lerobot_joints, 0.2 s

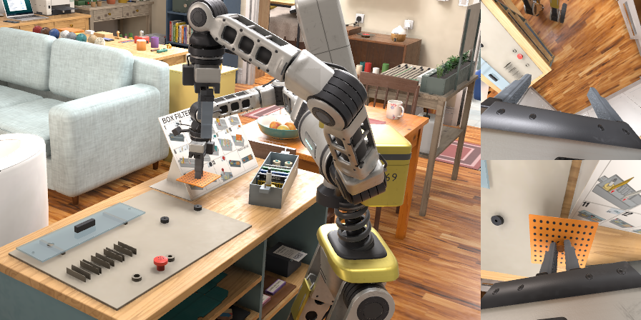R joints 108 89 -119 106 -93 79 33, 354 -456 116, 1 0 -100, -28 -96 -1, 14. L joints 154 36 -122 77 -45 112 -145, 392 242 512, 0 0 -100, 0 100 0, 110. Torso joints 448. Base. Camera 479 1409 878, -13 -93 -35, -99 12 5
{"right_j1.pos": 108.0, "right_j2.pos": 88.8, "right_j3.pos": -119.1, "right_j4.pos": 105.6, "right_j5.pos": -92.7, "right_j6.pos": 78.6, "right_j7.pos": 33.0, "right_grip.pos": 13, "left_j1.pos": 153.7, "left_j2.pos": 36.0, "left_j3.pos": -121.9, "left_j4.pos": 77.5, "left_j5.pos": -44.8, "left_j6.pos": 111.5, "left_j7.pos": -144.6, "left_grip.pos": 100, "t1.pos": 447.8, "forward.pos": 0.0, "left.pos": 0.0, "turn_left.pos": 0.0}

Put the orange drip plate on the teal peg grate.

{"right_j1.pos": 111.8, "right_j2.pos": 99.6, "right_j3.pos": -118.6, "right_j4.pos": 108.2, "right_j5.pos": -95.5, "right_j6.pos": 84.3, "right_j7.pos": 23.8, "right_grip.pos": 0, "left_j1.pos": 153.7, "left_j2.pos": 36.0, "left_j3.pos": -121.9, "left_j4.pos": 77.5, "left_j5.pos": -44.8, "left_j6.pos": 111.5, "left_j7.pos": -144.6, "left_grip.pos": 100, "t1.pos": 447.9, "forward.pos": 0.0, "left.pos": 0.0, "turn_left.pos": 0.0}
